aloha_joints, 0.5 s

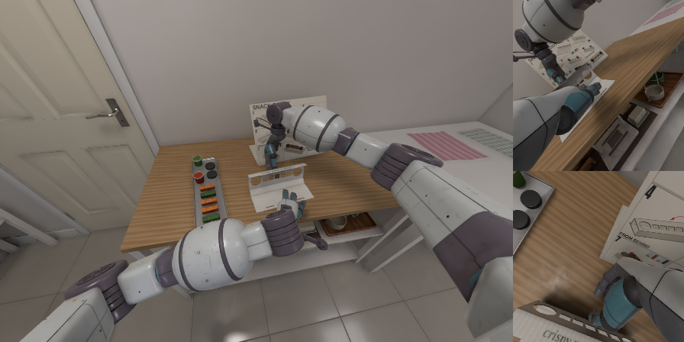R joints 93 39 -65 75 77 -99 39, 757 -255 852, -71 12 -69, 69 -7 -72, 30, tips 21 33 153, 30 83 154, 6 83 154. L joints 72 14 -80 122 9 -90 63, 500 -215 815, 10 -6 -99, -88 45 -11, 35, tips 72 -128 92, 37 -177 119, 6 -189 126. Torso joints 431. Camera 218 -23 1390, 70 -20 -68, -27 -96 0
[1.261, 0.246, -1.393, 2.133, 0.166, -1.578, 1.093, 0.29, 0.072, -0.128, 0.092, 0.037, -0.177, 0.119, 0.006, -0.189, 0.126, 1.623, 0.687, -1.142, 1.301, 1.341, -1.720, 0.673, 0.25, 0.021, 0.033, 0.153, 0.030, 0.083, 0.154, 0.006, 0.083, 0.154, 0.431]

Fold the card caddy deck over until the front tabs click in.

[1.185, 0.278, -1.474, 2.148, 0.055, -1.548, 1.137, 0.29, 0.072, -0.128, 0.092, 0.037, -0.177, 0.119, 0.006, -0.189, 0.126, 1.588, 0.761, -1.164, 1.498, 1.291, -1.628, 0.676, 0.15, 0.022, 0.043, 0.152, 0.030, 0.075, 0.154, 0.006, 0.078, 0.154, 0.431]
